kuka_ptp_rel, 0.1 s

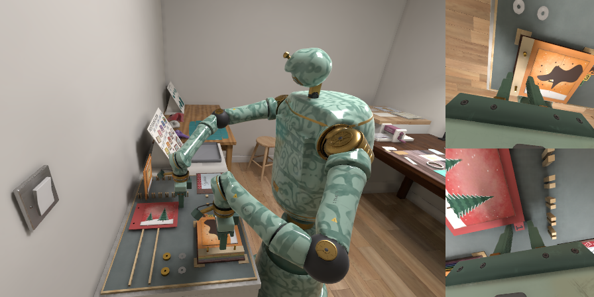R joints 88 5 -111 59 115 -79 76, 553 -44 826, 1 0 -100, 1 -100 0, 31. L joints 55 51 -60 117 107 -121 99, 411 241 889, 0 1 -100, 1 -100 -1, 29. Torso joints 327. Base. Camera 504 763 1462, -13 -90 -42, -99 13 5

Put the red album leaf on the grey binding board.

R: PTP_REL {A1 0.02, A2 0.02, A3 -0.01, A4 0.08, A5 -0.02, A6 0.01, A7 0.05}
R: GRIP(34.6)
L: PTP_REL {A1 -1.44, A2 -0.36, A3 0.08, A4 -0.80, A5 -2.15, A6 1.35, A7 -1.39}
